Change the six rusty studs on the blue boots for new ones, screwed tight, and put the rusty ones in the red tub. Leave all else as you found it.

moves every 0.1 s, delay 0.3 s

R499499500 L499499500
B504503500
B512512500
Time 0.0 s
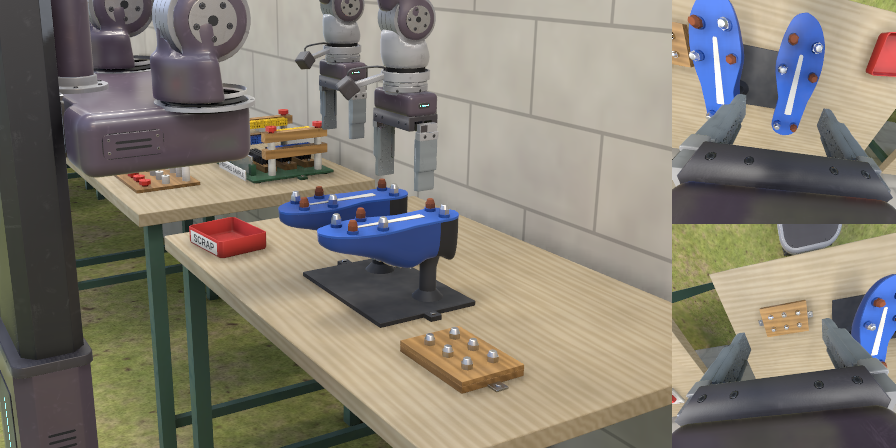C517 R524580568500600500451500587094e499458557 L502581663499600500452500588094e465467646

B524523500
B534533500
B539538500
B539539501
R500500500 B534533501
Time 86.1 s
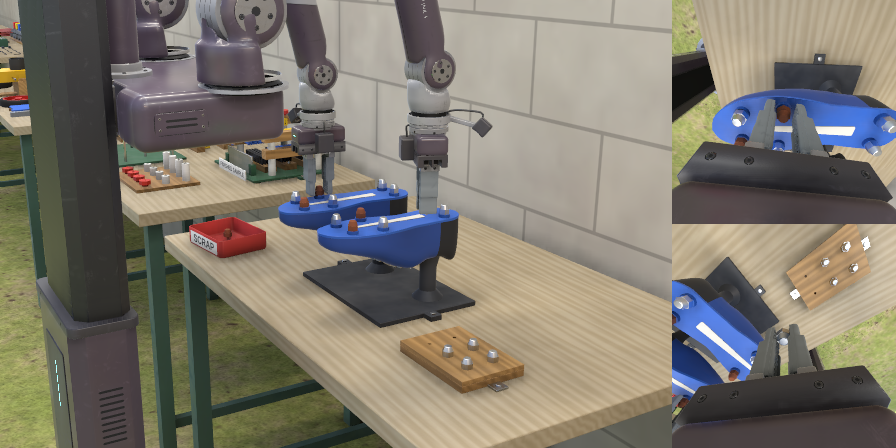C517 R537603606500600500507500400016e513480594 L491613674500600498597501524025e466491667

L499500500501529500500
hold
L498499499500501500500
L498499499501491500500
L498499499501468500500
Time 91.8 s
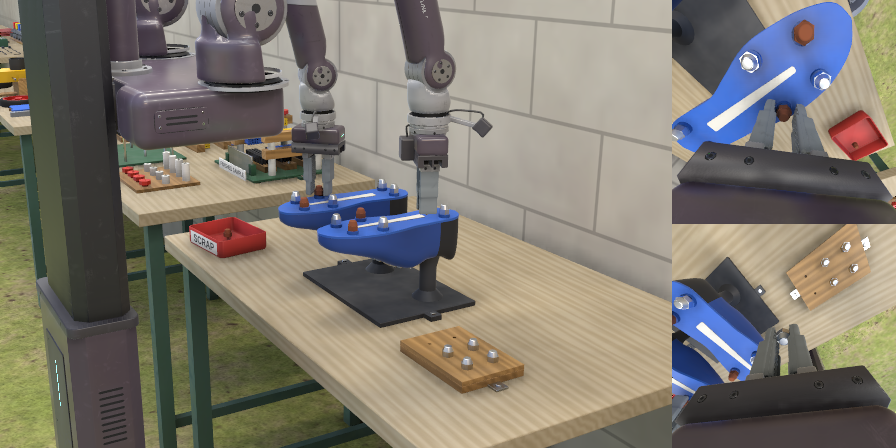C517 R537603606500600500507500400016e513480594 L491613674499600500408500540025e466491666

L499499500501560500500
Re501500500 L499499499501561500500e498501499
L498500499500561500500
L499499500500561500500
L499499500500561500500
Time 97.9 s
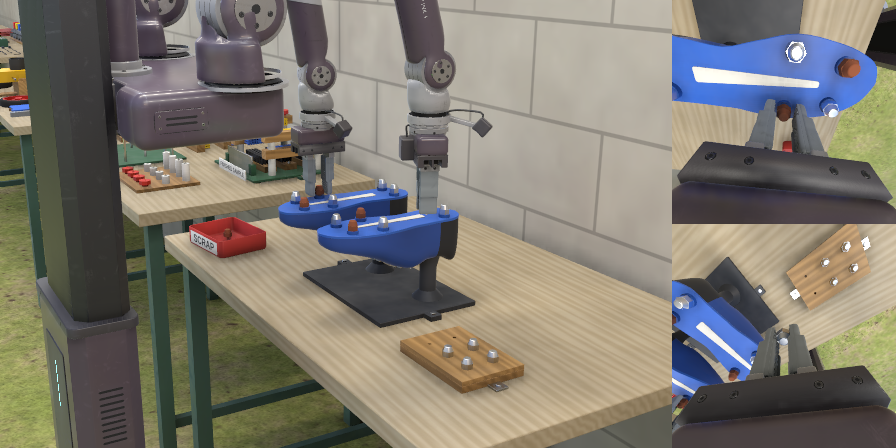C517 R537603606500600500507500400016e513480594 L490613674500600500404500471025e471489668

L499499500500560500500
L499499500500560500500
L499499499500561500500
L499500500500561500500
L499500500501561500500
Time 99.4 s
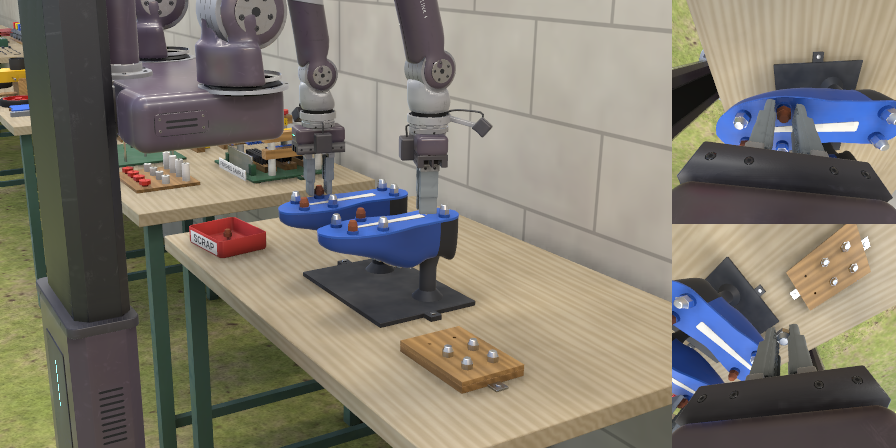C517 R537603606500600500507500400016e513480594 L491613674499600500600501505025e472488668

L499499499500520499500
hold
hold
L497499499500482500500
L497498499500458500500
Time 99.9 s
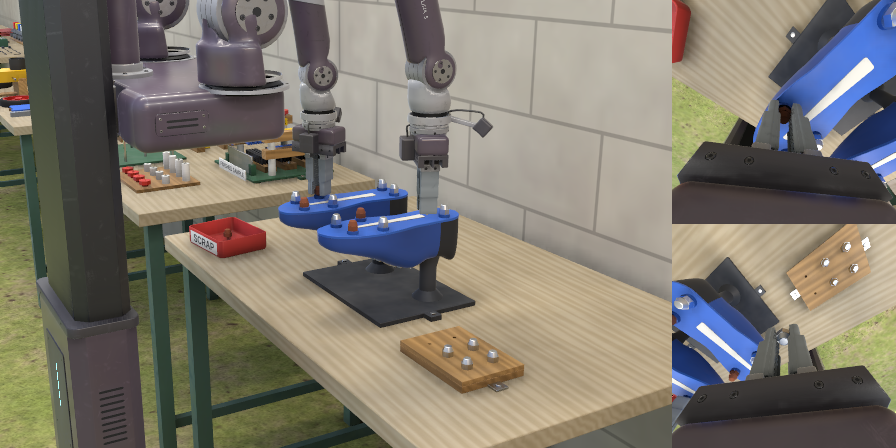C517 R537603606500600500507500400016e513480594 L491613674500600500585500447016e472488668

L498498499500442500500
L498497499500438500500
L498497499500438500500
L499497499500438500500
L499497499500438500500
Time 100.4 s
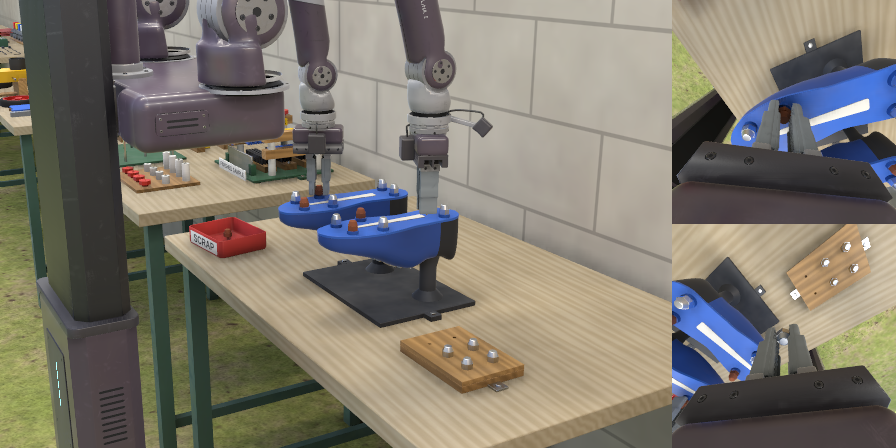C517 R537603606500600500507500400016e513480594 L491613674499600500599500514016e473488668

L499497499500439500500
L500497500500439500500
L500497500500438499500
L500497500500438499500
L500497501500438500500
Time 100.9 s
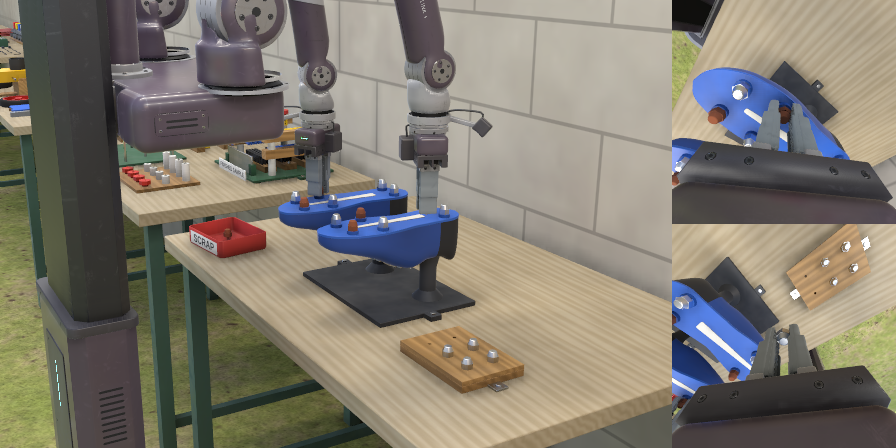C517 R537603606500600500507500400016e513480594 L490613674499600500542500591016e473488668

L500497501500439500500
L500497501500439499500
L500497502500438499500
L500497502500438500500
L499497502501438500500
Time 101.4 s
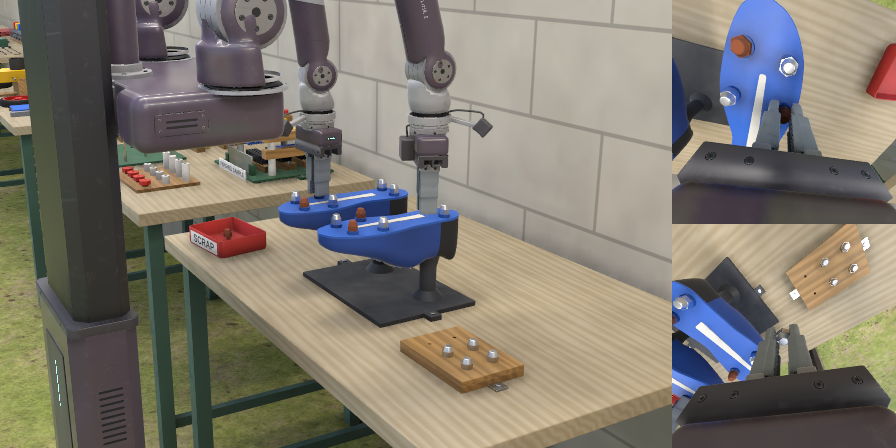C517 R537603606500600500507500400016e513480594 L490613673499600500438499578016e473488668

L499497502501438499500
L499497502500438499500
L498497502500438500500
L498497502501439500500
L498497502501440500500
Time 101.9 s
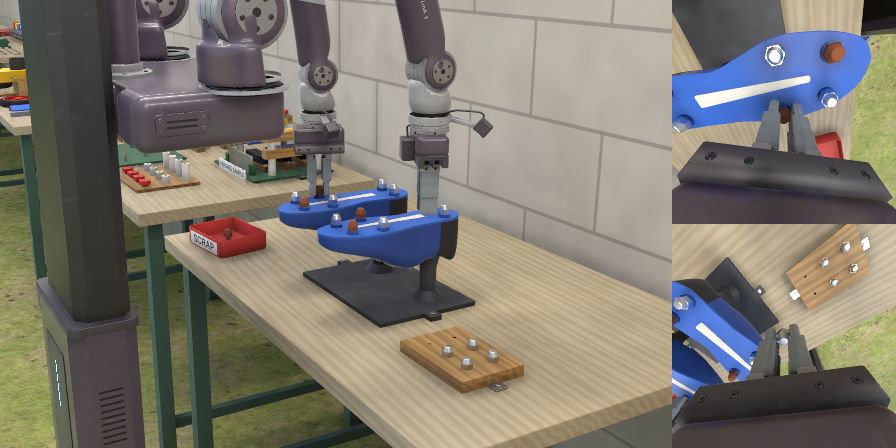C517 R537603606500600500507500400016e513480594 L491613673499600500402499479016e473488668

L497496502500456500500
L497494502500479500500
L497495501
hold
hold
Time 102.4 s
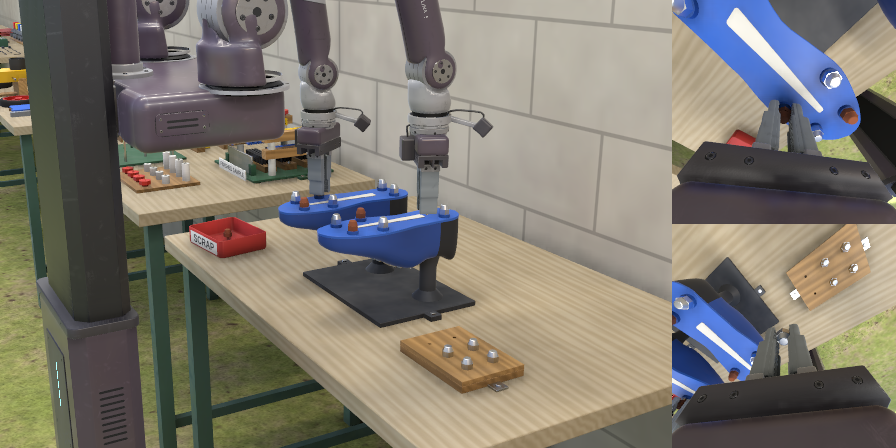C517 R537603606500600500507500400016e513480594 L491612674499600499459499409016e473487668

hold
hold
hold
L499499499
hold
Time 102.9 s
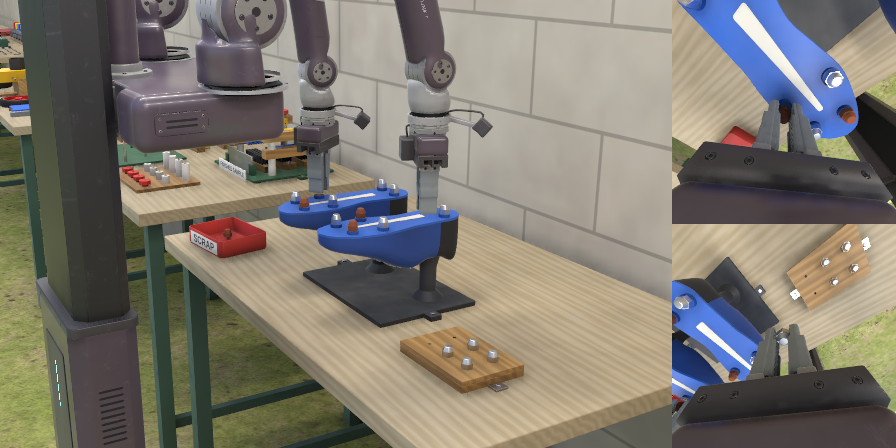C517 R537603606500600500507500400016e513480594 L491611674499600500460499408016e473487668

hold
R494499507500494500500 L499491500
R488499516500487500500 L497482502501501500500
R479499528500484500500 L485476512500503500500
R472499539500485500500 L471477524500506500500
R466499547501485500500 L461485535500508500500
R464499551501484501500 L454493541500509501500
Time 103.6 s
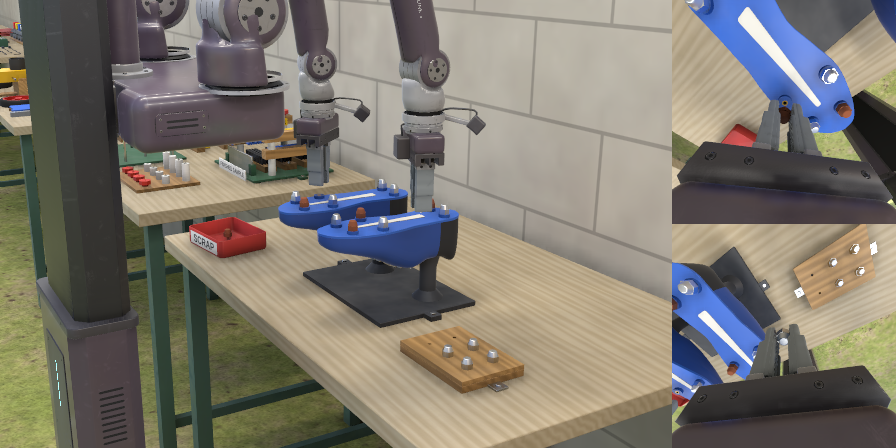C517 R534603611500600500519500402016e511480596 L490607674500600500459500409016e471483668

R464499553501484501500 L452498544501509501500
R464499553501485501500 L452501544501508501500
R463499552501485501500 L452504543501508501500
R463499551501484501500 L451507542501509501500
R464498551501484501500 L451510542501509501500
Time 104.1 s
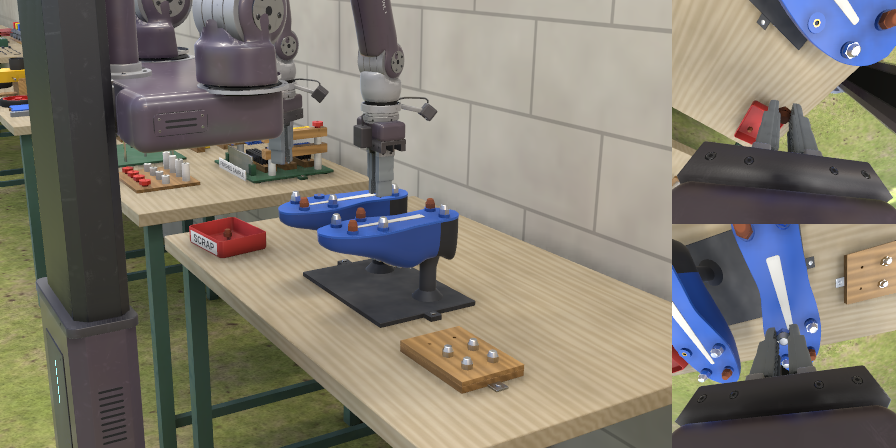C517 R517603636501600499546499411016e501481611 L469601694500600500447500416016e458476681

R464499550501484501500 L453514542501509501500
R467499546501485501500 L455521540501509501500
R471499540501485501500 L457528538501509501500
R479499529501487501500 L462536533501509501500
R487499518501490500500 L468543528501509501500
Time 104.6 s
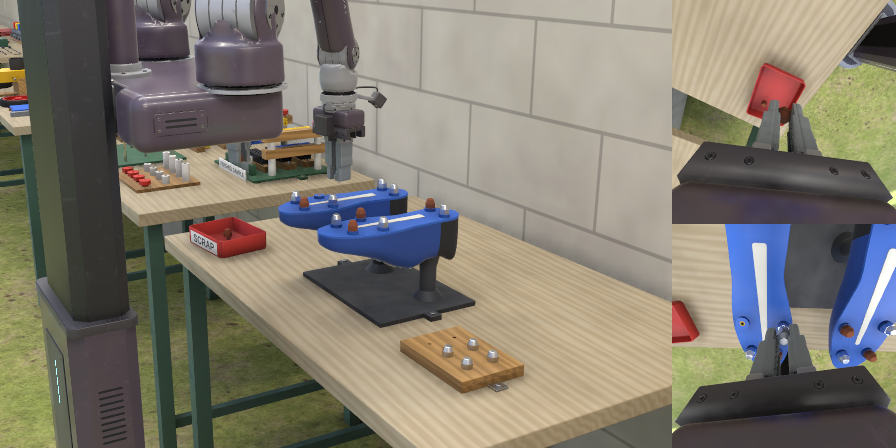C517 R499603662500600499569499427016e488485626 L446607716500600500434500425016e442480701

R494499508501494500500 L478546519501509500500
L486544511501508500500
Re500501502 L493534505501507500500e494537503
L497522501501506500500
L499510500
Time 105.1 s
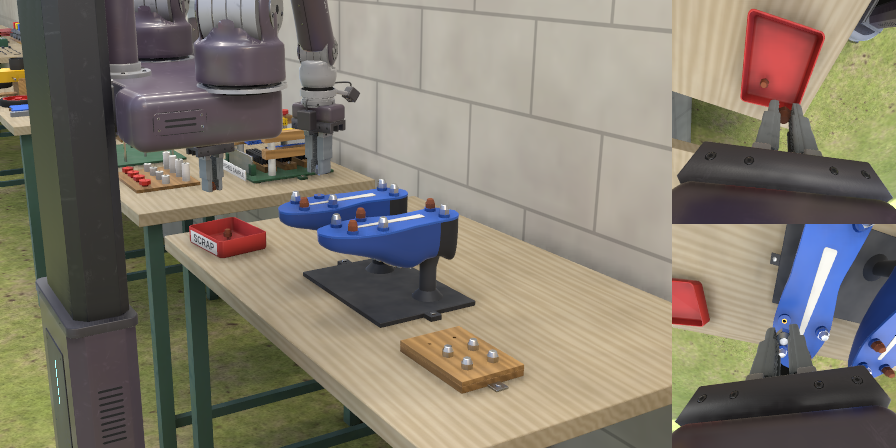C517 R491603674500600500581500441016e481489632 L430628730500600499423499436016e430499717

L500503499
hold
hold
hold
hold
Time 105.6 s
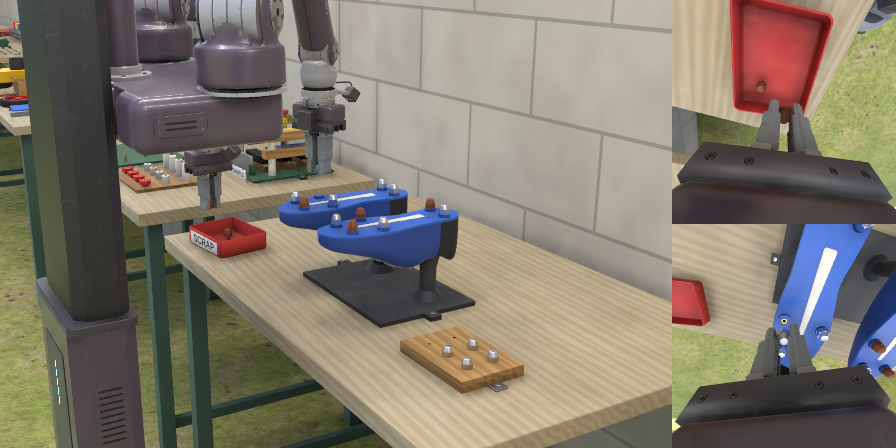C517 R491603674500600500580500441016e481489632 L429637731500600500419500441016e428510719

R500499498
R501499497 L500499498
R501499497
L500499498
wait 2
R499505498 L499506498
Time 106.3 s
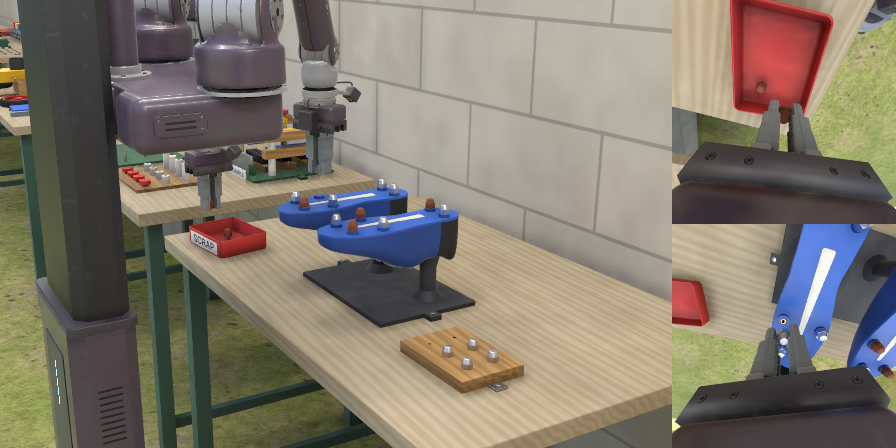C517 R491603673500600500580500440016e482489632 L429637731500600500419500441016e428510719

R499512498 L499515497
R499516499 L499522497
R499516500 L499524498
R499514499 L499524498
R499510498 L499522498
R500507498 L500517499
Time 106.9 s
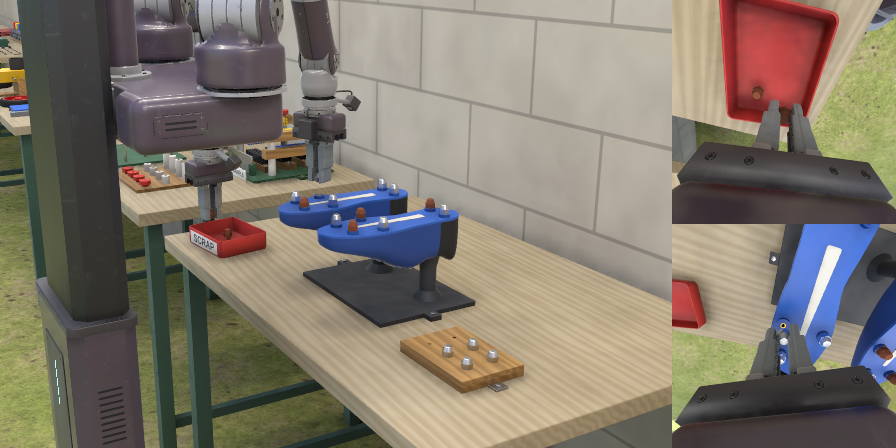C517 R491608673500600500580500441016e482492633 L429644730500600500419500441016e428516719

R500505498 L500511499
R500503499 L500506499
R501502499 L500504499500500500510
hold
hold
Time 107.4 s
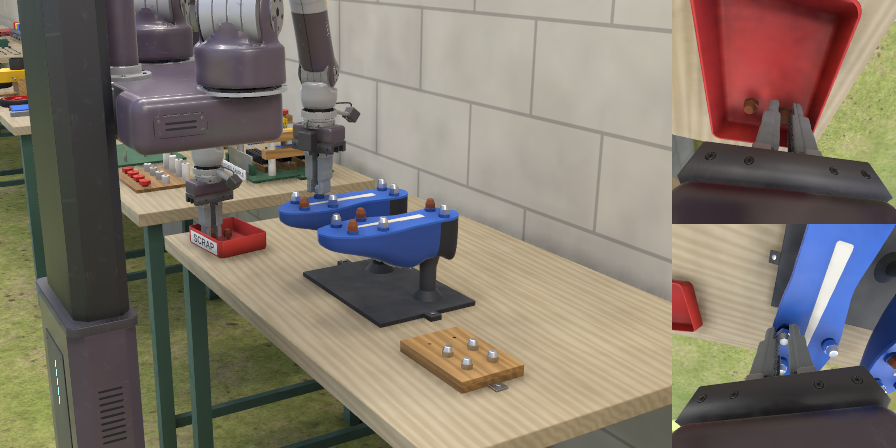C517 R491613673500600500580500440016e482497635 L429654730500600500419500441016e428527719

L500499499
hold
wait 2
R500501499500525500500 L500494499
R500501499500550500500 L500488499
R501501499500562500500 L500480499
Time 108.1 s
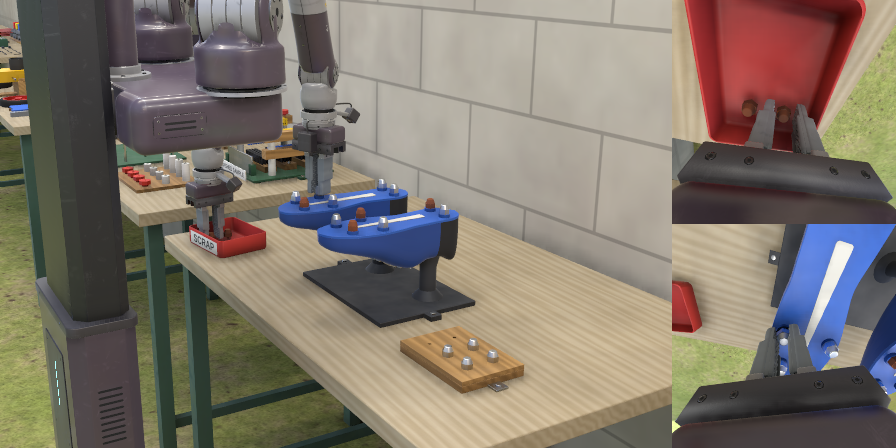C517 R491613673500600500580500441016e482497635 L429655730500600500419500441026e428528719

R501501498500563500500e499503499 L500474499
R501500498500563500500 L500469498
R501500498499563500500 L501467498500500500504
R501500498499563500500 L501466499
R500500498500563500500 L502465498
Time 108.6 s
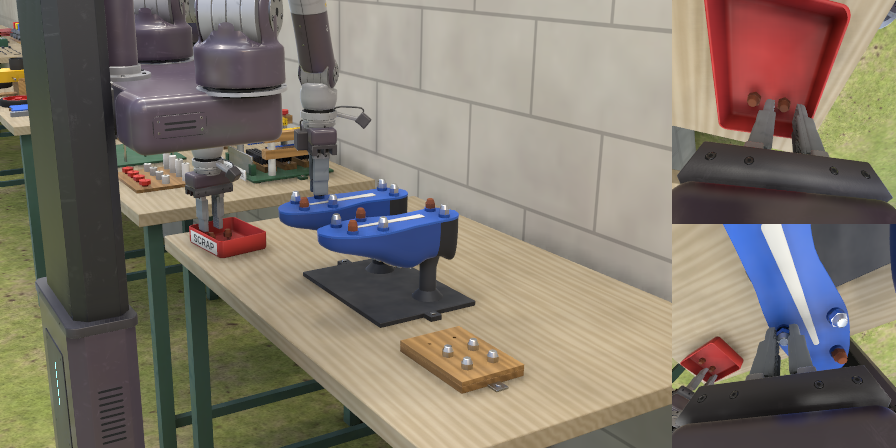C517 R491613673500600500515500401016e482497635 L429647730500600500419500441026e428521719

R500500498500563500500 L503465498
R500500498499563500500 L504465498
R500500498499562500500 L505466497
R500500498500563500500 L506466497
R500500498500563500500 L508467497
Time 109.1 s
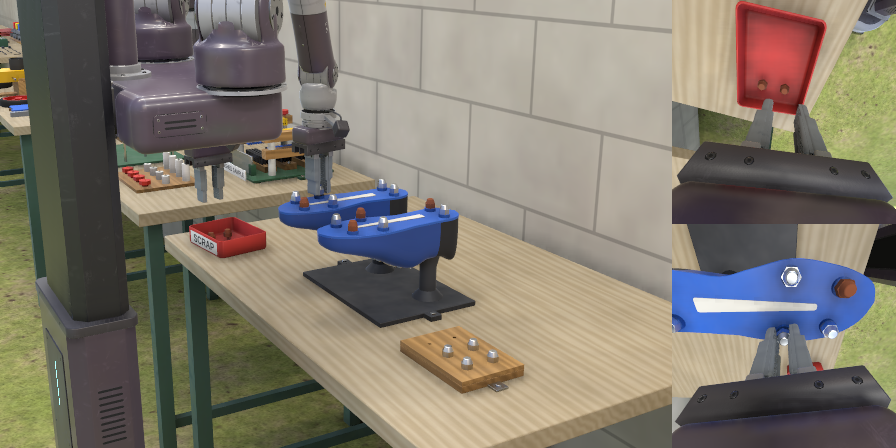C517 R491613674500600500417500444016e482497635 L429630730500600501419500441030e428503717

R500500498500562501500 L511468497
R500500498500562501500 L515470496
R500500498500563500500e500503498 L519472495e506486494
R500500498500563500500 L524476493e515482486
R500500498500563500500 L527481493
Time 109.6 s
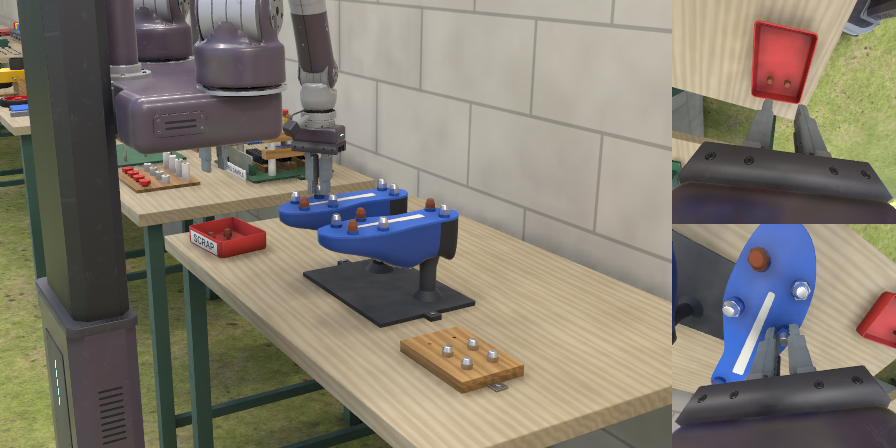C517 R491613674500600500413500550016e482497635 L433613729500600500419500441030e431487712

R500500498500563500500 L524489493
R500500498499562500500 L519495495
R500500498499562501500 L511498496
R500500499500562500500
R500500499500563500500
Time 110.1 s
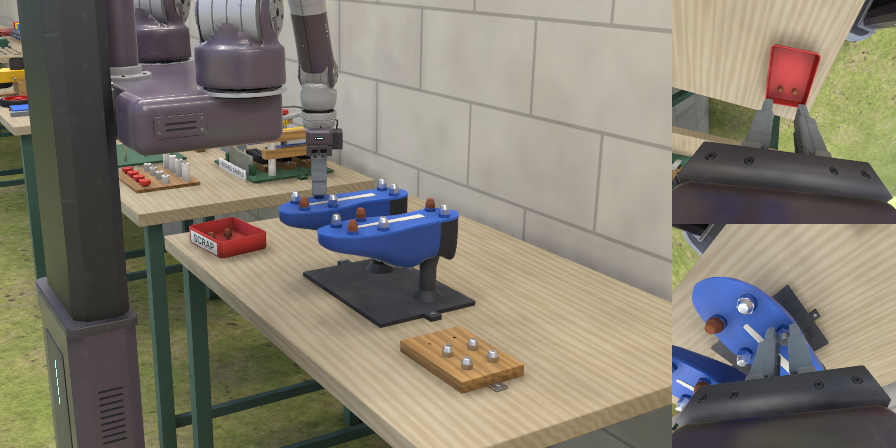C517 R491613673500600500508500600016e482498634 L445602727499600500419500441030e438478705

R500500499500559500500
R500498499500538500500
R500497499
hold
L500499498
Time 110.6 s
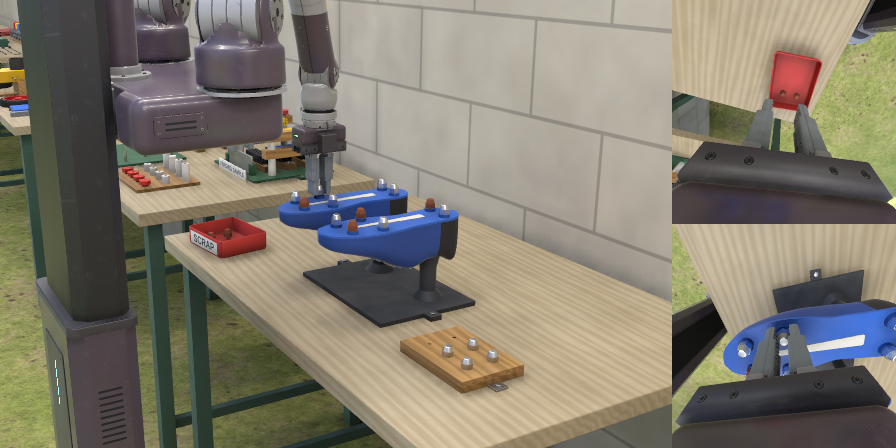C517 R491613673500600500595500531016e482498635 L447602726499600500419500441030e440478704

hold
hold
R500499498
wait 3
R500499499500500500510 L500499499499515498500
R500499499500496500509 L500499499499529496500
R500499499500476500500 L499499499500536496500
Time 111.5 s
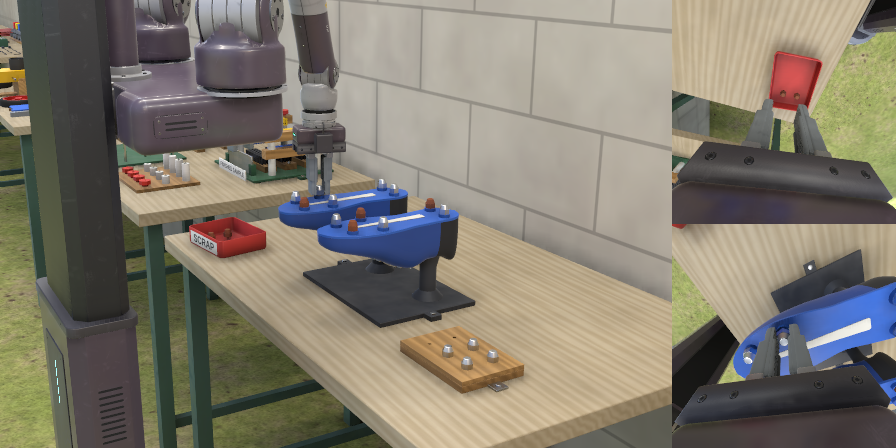C517 R491613673500600500596500526016e482498635 L447602726499600500419500441030e440478704

R499498498500454499500 L499499499501536498500
R499499498501442499500 L499499498501536500500
R500500499501440500500 L500499498501536500500
R500500499500439500500 L500499499502536500500
R500499499500439500500 L500499499502536500500
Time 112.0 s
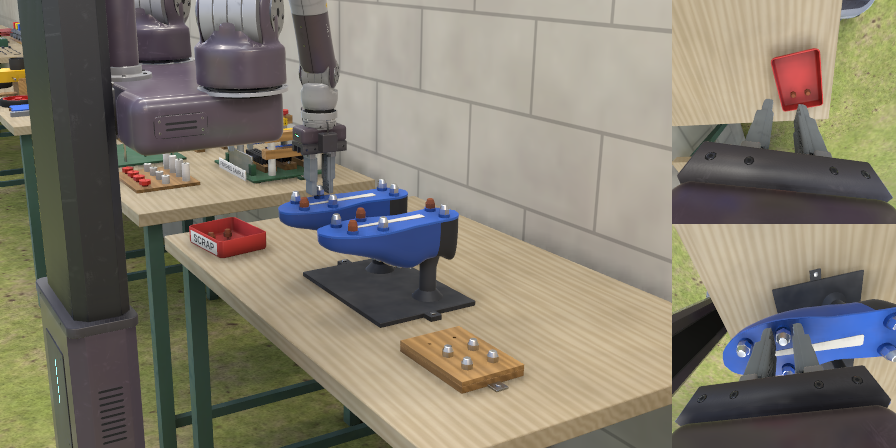C517 R491613673500600500583500556025e482498635 L448602726504600498402504483030e438479704

R499499498500440500500 L500498499502536500500
R499500498500440500500 L499499498501536499500
R500499499500439500500 L499499498501536499500
R500499499500439500500 L499499499502536500500
R500499498500439500500 L500499498502536500500
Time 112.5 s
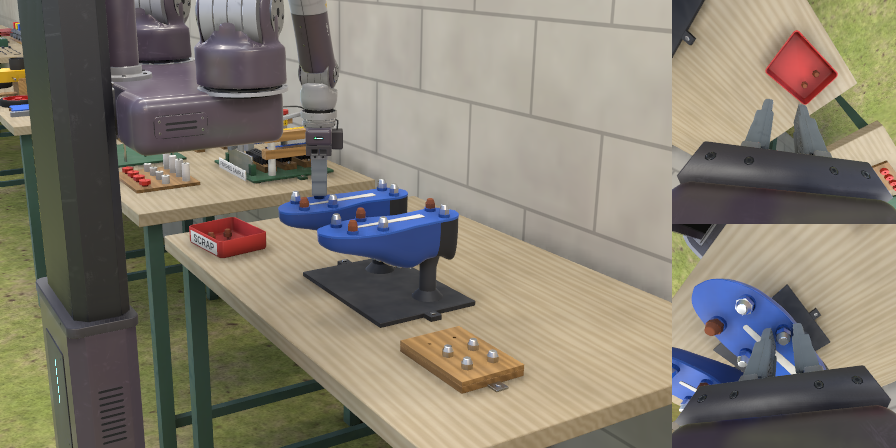C517 R491613674500600500489500599025e482498635 L448602726503600499411504546030e438479703

R499500498500439500500 L500499498501536500500
R500499499501439500500 L500499498501536500500
R500499499501440500500 L500499499502535500500
R500499498500439500500 L499498499502536499500
R499499498500439500500 L499499499501536499500
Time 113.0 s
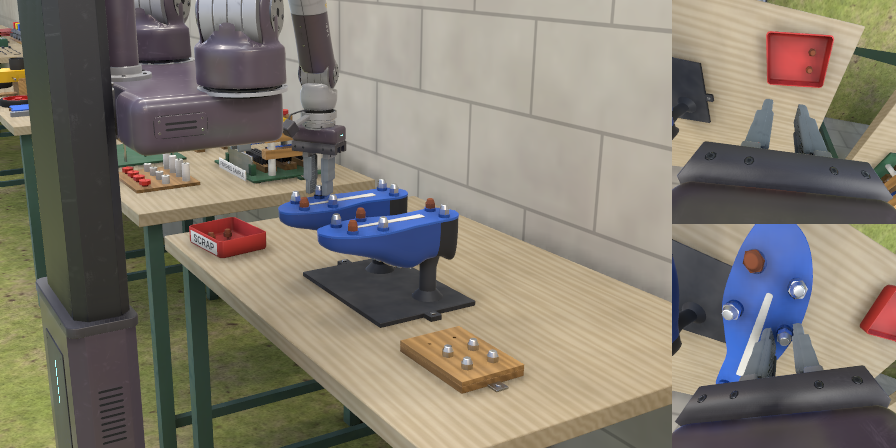C517 R491613674500600500407500536025e482498635 L448602726504600498458503591030e437480702

R499499499500439500500 L499499499501536500500
R500499499501440500500 L500499499502535500500
R500499499501439500500 L500499498502536500500
R500499498501439500500 L500499498502536500500
R499499499501439500500 L500498498502536499500
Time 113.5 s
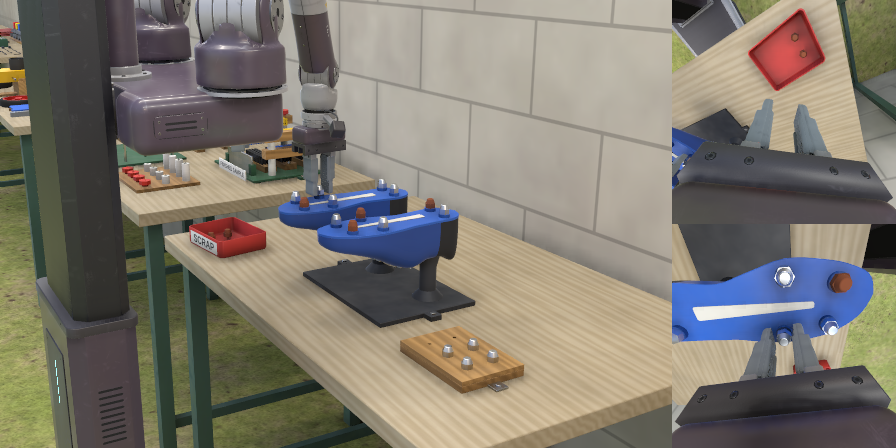C517 R491613673500600500425500434025e482498635 L447602726504600498521501598030e437481701

R500499499501439500500 L500499499501536499500
R500499499500440499500 L499499499501535500500
R500499499500444499475 L499499499502536500500
R499499499501463500500 L500499498502536502500
R499499498501490500500 L500499498502533504500
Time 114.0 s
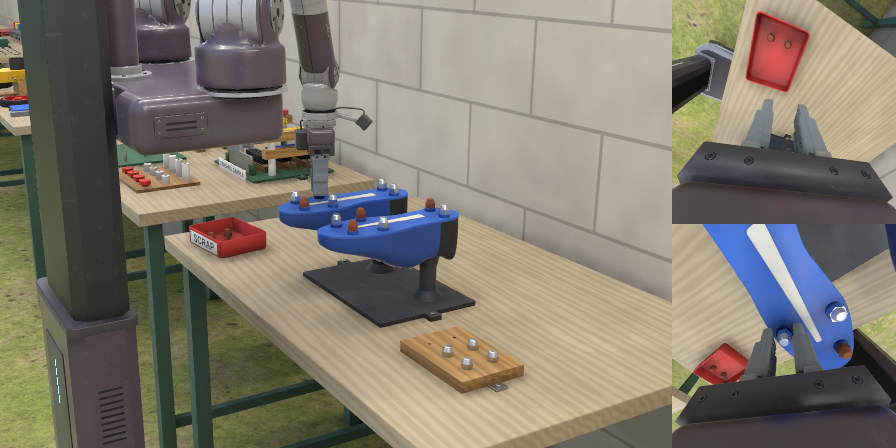C517 R491613673500600500535500406025e482497635 L448602726504600498580498560030e436481699

R499499498500523500500 L500499498502521503500
R500499498500548500500
R499499498500560500500
R499499499500562500500 L499499499500500500500
R499499499500562501500
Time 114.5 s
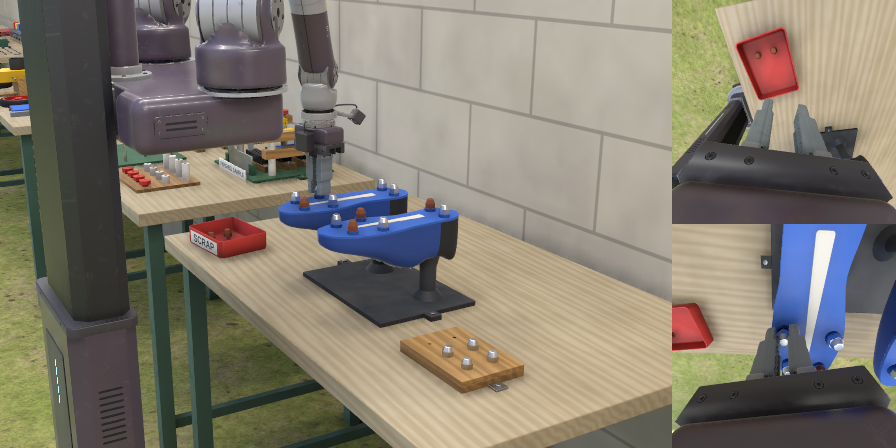C517 R491613674500600500561500420016e482497635 L448602726500600500599500514030e438481698

R499499499500563501500
R499499499500563500500
R499499499499562500500e499503498 Le500500501
R499499499500562501500
R500499499500563501500
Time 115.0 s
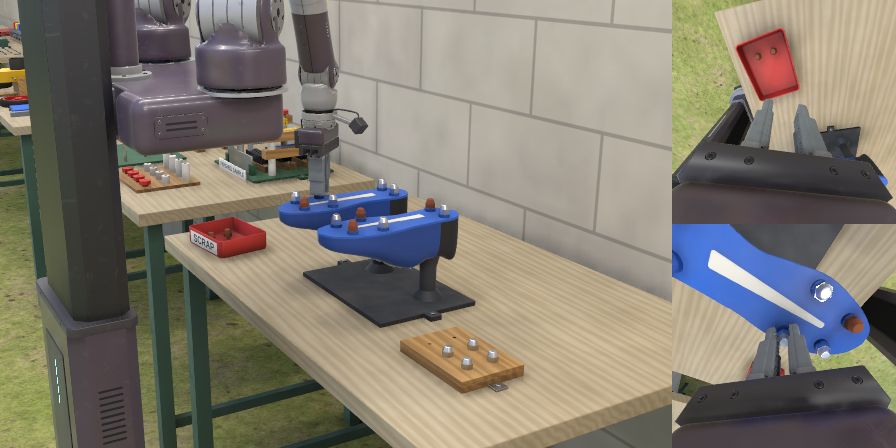C517 R491613673500600500456500410016e482497635 L448602726499600500599501513030e438481699

R500499499500563500500 L500498499
R500499500500563500500
R500499500500563500500
R500499500500562500500
R500499500500562500500
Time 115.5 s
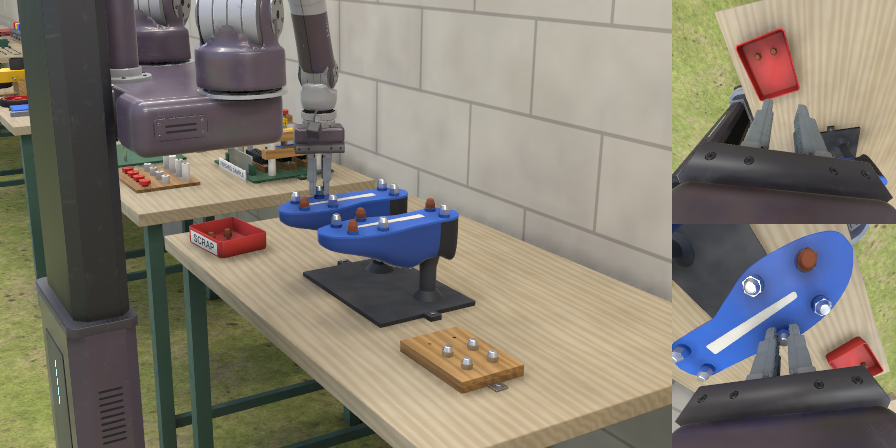C517 R491613673500600500400500500016e482498635 L447602726500600500599500513030e438481699

R500499499500563500500
R501499499500563500500
R501499499500562500500
R501499499500562500500
R501499499500562500500
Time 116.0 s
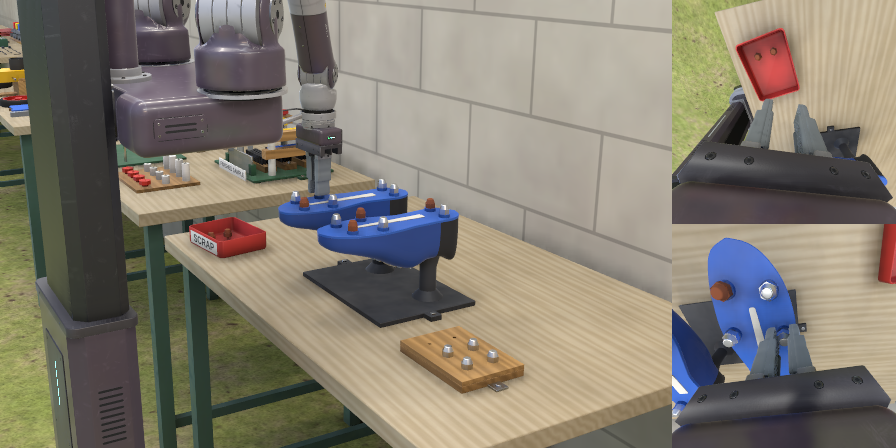C517 R491613673500600500467500594016e482498635 L447602726499600500599501513030e438481699

R501499499500563500500
R501499499500563500500
R501499498499563500500
R500499498499558500500
R500499498500537500500
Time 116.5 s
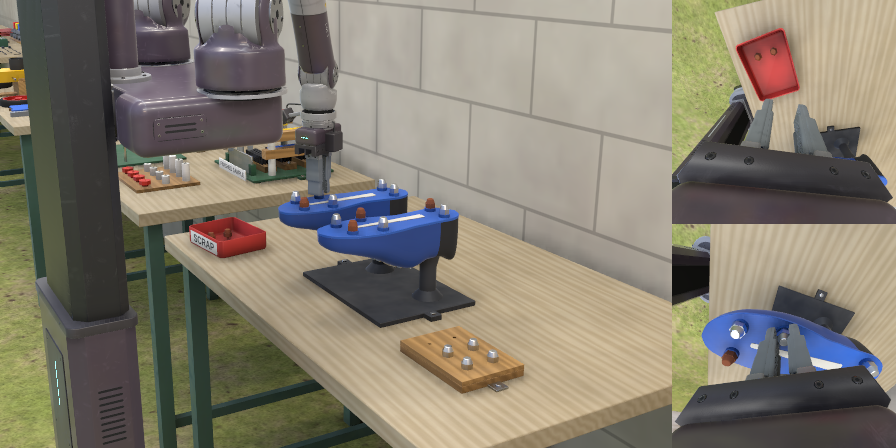C517 R491613674500600500562500578016e482497635 L447602726500600500599500513030e438481699

R500499498500514500500
hold
R500499498500500500500
R500499498500500500510
R500499498500500500509
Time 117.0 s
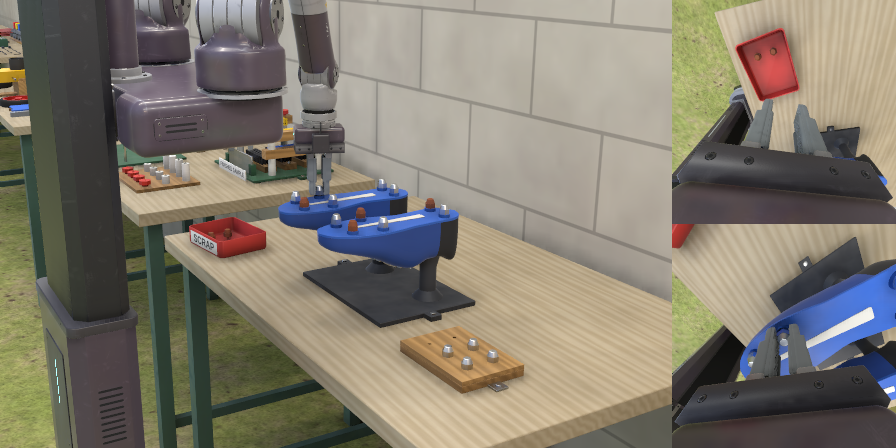C517 R491613674500600500599500512016e482497635 L448602726499600500599501513030e438481699

hold
hold
R500499499500496500500
R499499499500476500500
R499499499500454500500
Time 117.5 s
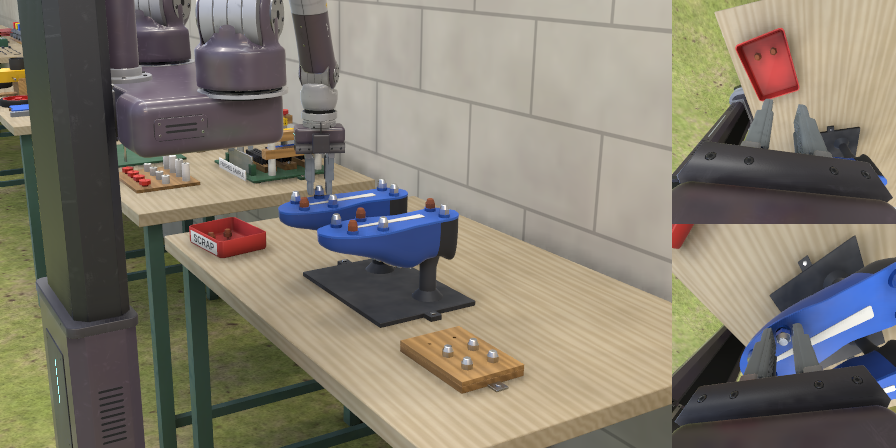C517 R491613673500600500599500512025e482497635 L448602726499600500599501513030e438481699

R500499498500442500500
R500499498501440500500
R500499499501439500500
R500499499501439500500
R500499499500439500500
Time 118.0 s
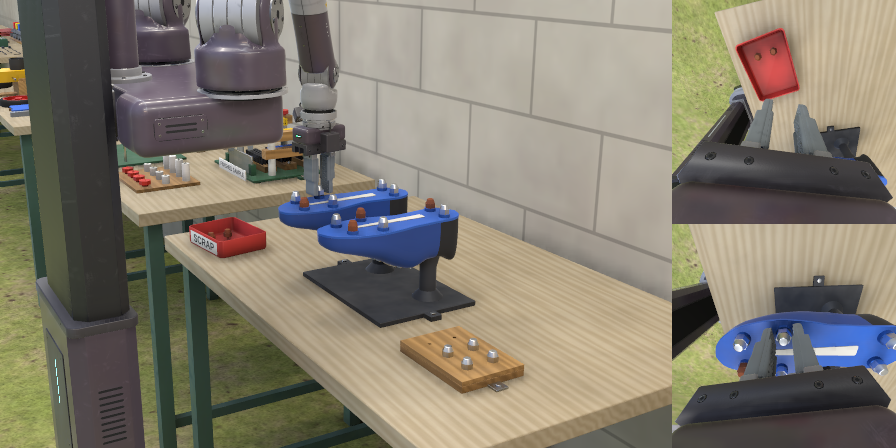C517 R491613673500600500572500570025e482497636 L448602726499600500599501513030e438481699

R499499498500439500500
R499499499500439500500
R500499499501439500500
R500499499501439500500
R500499498500440500500
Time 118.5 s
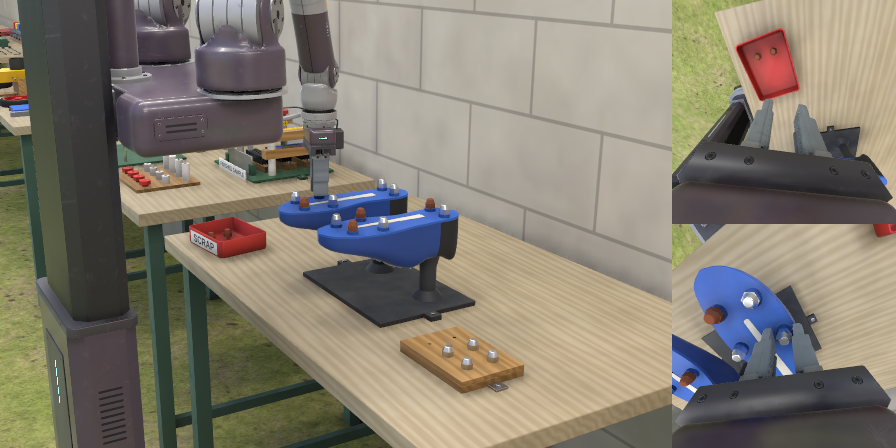C517 R491613673500600500471500596025e482497636 L448602726499600500599501513030e438481699

R499499498500439500500
R499499499500439500500
R500499499501439500500
R500500499501439500500
R500500498501440500500
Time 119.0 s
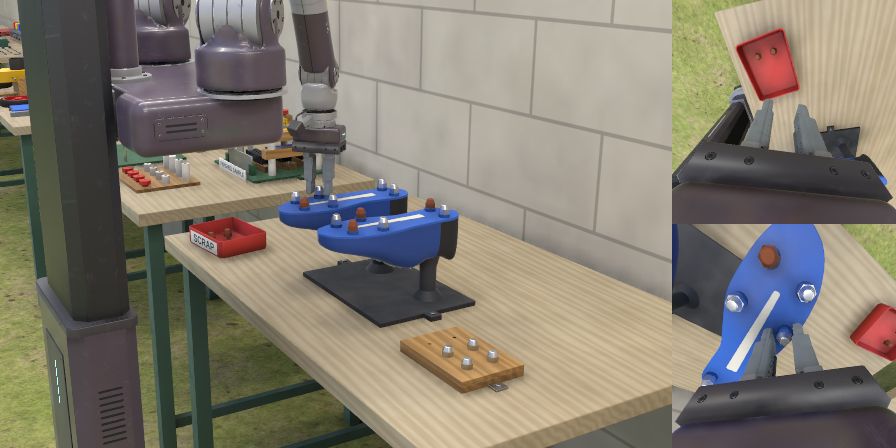C517 R491613673500600500402500519025e482497636 L448602726499600500599501513030e438481699

R499499498500440499500
R500499499500439499500
R500499499500439500500
R500499499501440500500
R499499498501439500500
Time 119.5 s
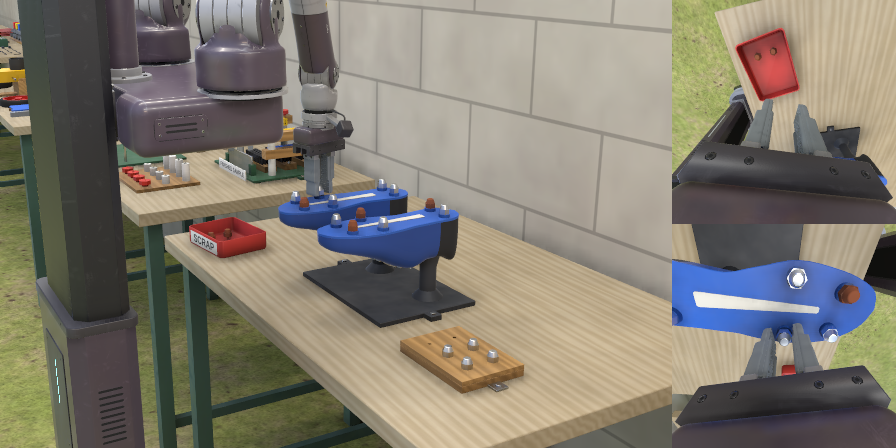C517 R491613673500600500438500421025e482497636 L448602726499600500599501513030e438481699

R499499498500439500500
R500499498500443500475
R500499499501464500500
R500499499501486500500
R499499498500498500500
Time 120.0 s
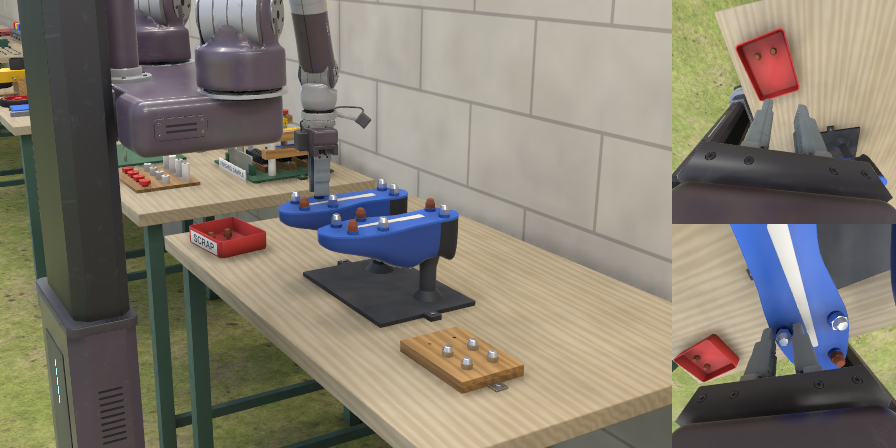C517 R491613674500600500541500409025e482497636 L448602726499600500599501513030e438481699

R500499498500504500500
R500499498500524500500
R499499498500547500500
R499499499500559500500
R499499499500560500500
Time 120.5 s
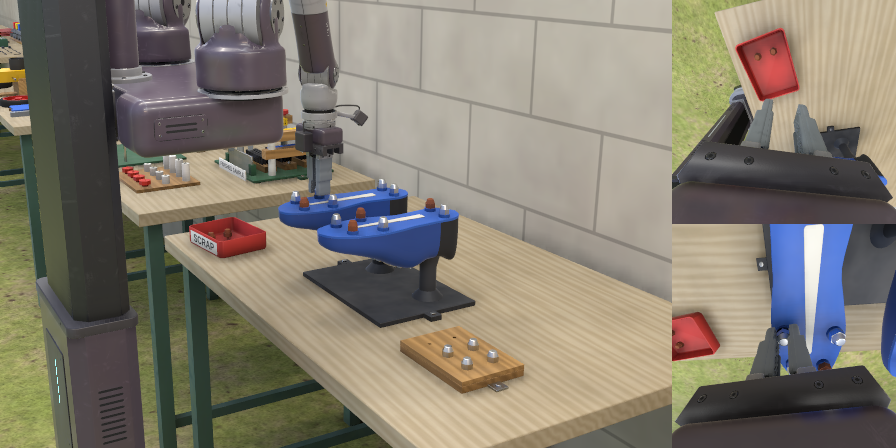C517 R491613674500600500555500417016e482497636 L448602726499600500599501513030e438481699

R499499499500560500500
R499499499499561500500
R499499499499561500500
R500499499500561500500
R500499499500562500500
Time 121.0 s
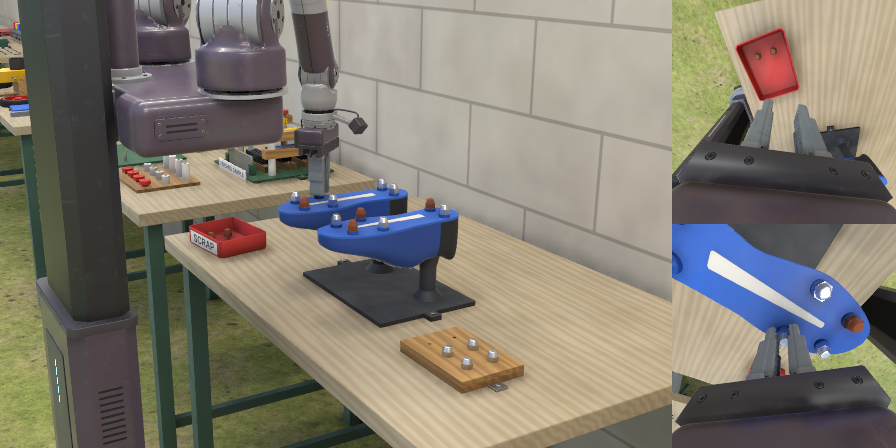C517 R491613673500600500456500410016e482497636 L448602726499600500599501513030e438481699

R500499499500561500500
R500499499500561500500
R500499500500561500500
R500499500500561500500
R500499499500561500500
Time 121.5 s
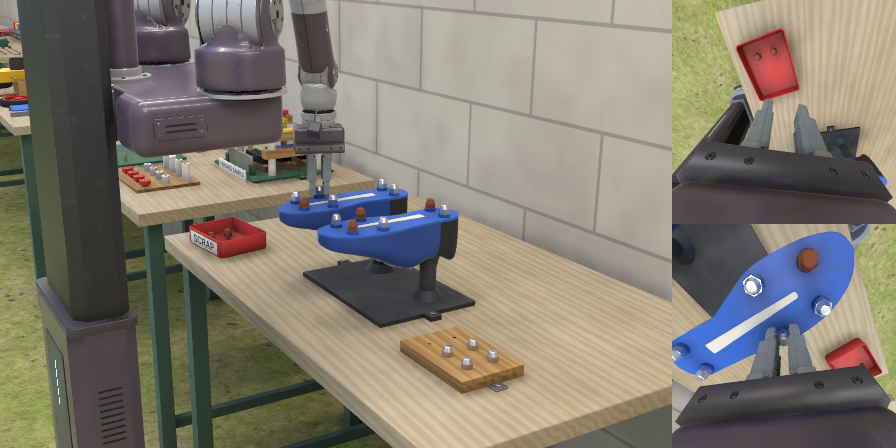C517 R491613673500600500400500498016e482497636 L447602726500600500599501513030e438481699

R500499499500560500500
R500499499500561500500
R501499499500561500500
R501499499500561500500
R501499499500561500500
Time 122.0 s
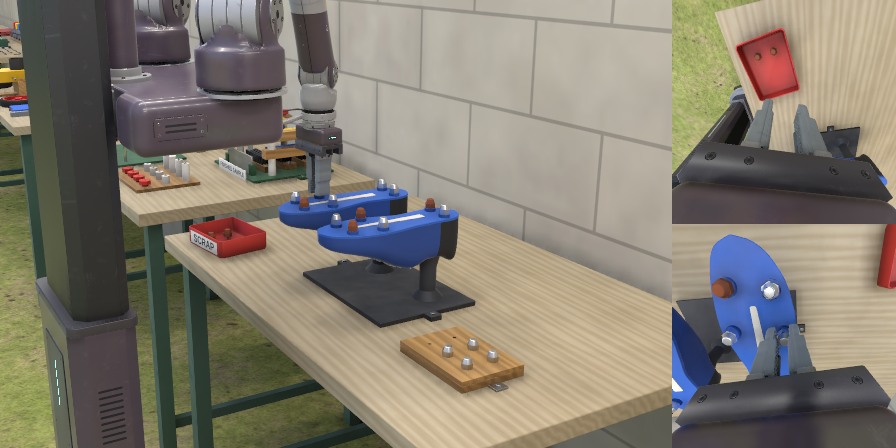C517 R491613673500600500452500588016e482497636 L447602726500600500599501513030e438481699

R501499499500561500500
R501499499499561500500
R501499499499561500500
R501499498500561500500
R500499498500557500500
